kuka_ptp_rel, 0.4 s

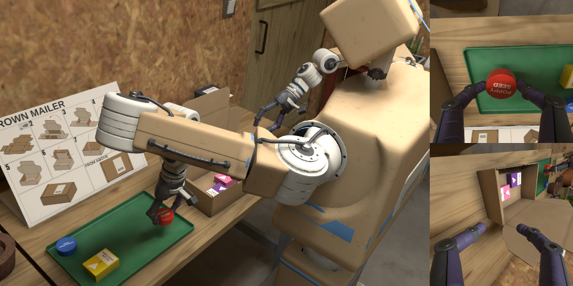R joints 100 67 -116 118 -29 13 69, 384 -206 956, 22 69 -68, 19 66 73, 50, tips 0 -34 146, 0 33 147. L joints 105 36 -121 122 -64 -12 83, 363 257 879, 18 0 -98, -2 100 0, 43, tips 0 30 146, 0 -30 147. Torso joints 508. Base. Camera -195 789 1603, 52 -67 -54, -76 -65 8

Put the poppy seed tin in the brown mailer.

R: PTP_REL {A1 -0.01, A2 0.02, A3 -0.03, A4 0.06, A5 0.03, A6 -0.06, A7 -0.02}
R: GRIP(50.2)
L: PTP_REL {A1 1.59, A2 -15.09, A3 6.81, A4 -12.46, A5 -3.58, A6 9.63, A7 3.15}
L: GRIP(28.6)
